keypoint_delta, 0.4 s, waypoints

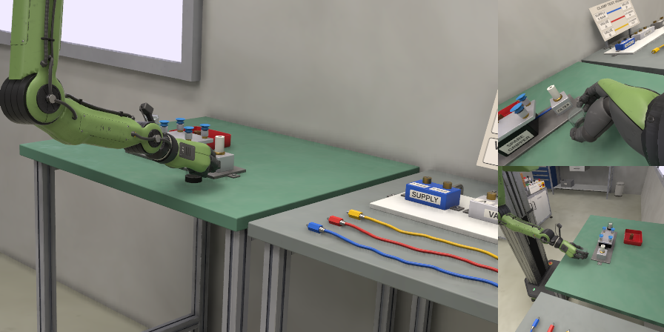R -104 475 1838, -2 57 82, 100 0 3, 43, tips 15 18 124, 24 75 125, 7 75 125, -10 41 66. Base. Camera 1354, 1 25 97, 100 -4 0

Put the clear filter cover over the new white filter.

R500500500512500500488500500t500504500i500493500m500492500r500500499 B500500500
